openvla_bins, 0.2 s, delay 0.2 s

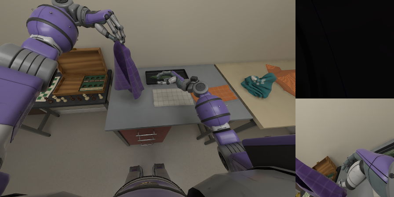R 65 -109 569, -97 14 22, 1 -82 58, 26, tips 15 26 124, 24 67 125, 6 67 125, -10 40 66. L -109 -236 401, 64 56 52, -73 23 65, 0, tips 16 -39 125, 22 -49 125, 6 -48 125, -11 -43 56. Base. Head -5 55. Camera 1425, 0 -57 -82

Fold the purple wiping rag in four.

128 128 128 128 128 128 70 128 128 128 128 128 128 128 128 128 128 128 128 128 128 128 128 128 128 0 128 128 128 128 128 128 128 128 128 128 128 128 128 128 128 128 128
